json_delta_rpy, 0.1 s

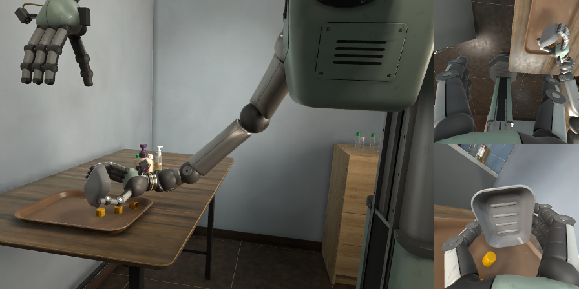R 621 -212 101, 64 77 8, 58 -54 61, 78, tips 0 -49 145, 23 45 147, 0 47 147, -23 49 147. L 560 -8 397, 0 0 -100, 0 -100 0, 126, tips 0 76 145, 23 -74 147, 0 -74 147, -23 -74 147. Camera 150 547 384, 17 -97 -17, -98 -18 5

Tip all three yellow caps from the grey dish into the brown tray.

{"right": {"grip": 0.50}}
